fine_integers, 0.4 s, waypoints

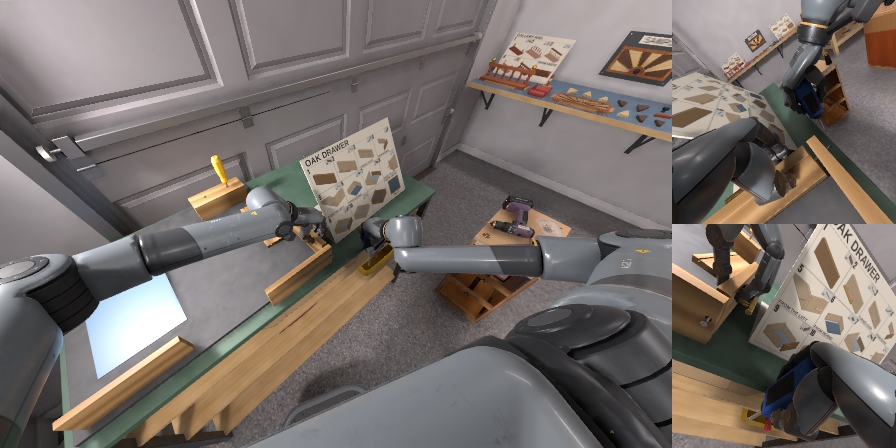R 501 -277 39, 5 -5 -100, 99 9 5, 36, tips 12 19 122, 26 69 125, 6 75 125, -14 64 120. L 554 -110 77, -4 -5 -100, -34 94 -3, 11, tips 17 -33 123, 25 -61 124, 6 -60 124, -14 -59 121. Base. Camera 125 -26 634, 62 -22 -75, -33 -94 0
50097,-27682,3860,20702,22676,-21,3591,1194,1938,12233,2553,6903,12457,560,7455,12479,-1411,6401,12044,55394,-10962,7718,5353,-30417,686,1114,1701,-3288,12290,2477,-6094,12434,560,-6011,12438,-1363,-5898,12148,0,0,0

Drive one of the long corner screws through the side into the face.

47156,-27531,4365,20178,22142,-468,2048,2037,6432,10439,2369,4272,11459,560,5878,11962,-1410,6088,11938,55373,-10913,7693,5436,-30402,677,0,2380,-7496,9813,2282,-3499,11185,560,-4445,11720,-1266,-4926,11763,5,0,2
